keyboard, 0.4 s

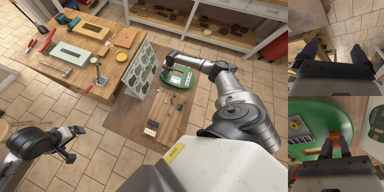R 207 738 513, 0 100 0, -92 0 39, 25. L -338 493 -31, 0 100 0, -75 0 -66, 94. Base. Camera 808, 0 94 34, 100 0 0

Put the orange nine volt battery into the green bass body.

R> a1 f9 s1 x25
